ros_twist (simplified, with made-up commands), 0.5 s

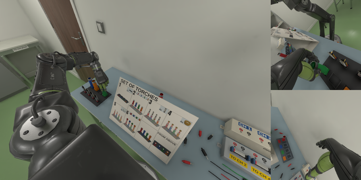R 489 -129 532, -1 -1 -100, 86 50 -1, 96, tips 15 -12 123, 21 106 124, 4 106 125, -13 107 122, -28 104 102. L 337 558 93, 0 1 -100, 35 94 0, 19, tips 16 -32 123, 24 -65 125, 5 -68 125, -10 -40 62, -21 -39 56. Base. Head 38 47. Camera 86 51 622, 54 42 -73, 62 -79 0

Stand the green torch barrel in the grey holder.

right_twist: {linear: {x: 0.000, y: 0.000, z: 0.000}, angular: {x: 0.00, y: 0.00, z: 0.00}}
right_gripper: {position: 0.096}
right_thumb: {thumb_x: 0.000, thumb_y: 0.000, thumb_z: 0.000}
right_index: {index_x: 0.000, index_y: 0.000, index_z: 0.000}
right_middle: {middle_x: 0.000, middle_y: 0.000, middle_z: 0.000}
right_ring: {ring_x: 0.000, ring_y: 0.000, ring_z: 0.000}
right_little: {little_x: 0.000, little_y: 0.000, little_z: 0.000}
left_twist: {linear: {x: 0.001, y: 0.000, z: 0.027}, angular: {x: 0.00, y: 0.00, z: 0.00}}
left_gripper: {position: 0.005}
left_thumb: {thumb_x: -0.007, thumb_y: 0.035, thumb_z: 0.023}
left_index: {index_x: 0.002, index_y: -0.017, index_z: 0.008}
left_middle: {middle_x: 0.002, middle_y: -0.015, middle_z: 0.008}
left_ring: {ring_x: 0.000, ring_y: -0.002, ring_z: -0.008}
left_little: {little_x: -0.002, little_y: -0.001, little_z: -0.005}
cmd_vel: {linear: {x: 0.000, y: 0.000}, angular: {z: 0.000}}
head: {pan: 0.00, tilt: 0.00}
